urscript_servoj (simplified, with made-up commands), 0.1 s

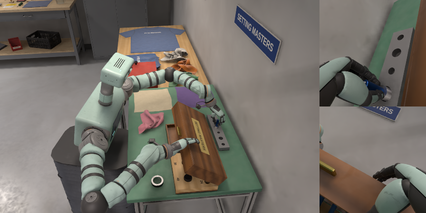R joints 61 90 -38 138 -160 37 -100, 517 -142 1013, 43 55 -72, 76 21 62, 81, tips 13 -7 103, 17 90 104, 3 90 105. L joints 91 61 -64 88 92 -71 50, 663 172 902, 0 0 -100, -93 37 0, 7, tips 13 -31 104, 17 -51 105, 4 -50 105. Torso joints 142. Base. Camera 539 -955 1847, -14 79 -60, 99 16 -2
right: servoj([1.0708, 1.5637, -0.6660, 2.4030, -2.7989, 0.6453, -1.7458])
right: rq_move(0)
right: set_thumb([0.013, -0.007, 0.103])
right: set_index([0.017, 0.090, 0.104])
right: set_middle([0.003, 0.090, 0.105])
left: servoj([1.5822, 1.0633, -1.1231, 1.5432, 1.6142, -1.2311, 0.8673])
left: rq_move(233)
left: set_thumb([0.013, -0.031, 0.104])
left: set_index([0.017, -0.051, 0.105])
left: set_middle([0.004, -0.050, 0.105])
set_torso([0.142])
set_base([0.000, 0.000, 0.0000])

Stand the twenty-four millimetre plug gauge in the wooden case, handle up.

right: servoj([1.0722, 1.5635, -0.6673, 2.4020, -2.7970, 0.6443, -1.7474])
right: set_thumb([0.012, -0.005, 0.103])
right: set_index([0.017, 0.089, 0.104])
left: servoj([1.5876, 1.0665, -1.1219, 1.5466, 1.6209, -1.2377, 0.8702])
left: rq_move(255)
left: set_thumb([0.014, -0.045, 0.099])
left: set_index([0.017, -0.041, 0.101])
left: set_middle([0.004, -0.045, 0.103])
set_base([0.000, 0.000, 0.0001])
